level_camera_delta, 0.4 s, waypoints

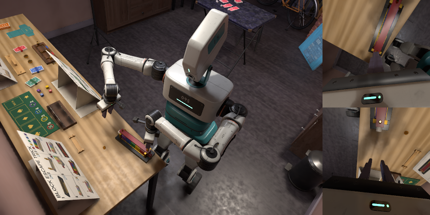R -233 1058 834, -20 96 18, -66 0 -75, 32. L 19 1073 636, -6 100 0, 15 1 99, 0. Base. Camera 1192, 6 76 65, 100 -8 0

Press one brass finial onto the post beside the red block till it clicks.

R500500500 L499513500500500501500 B500500500
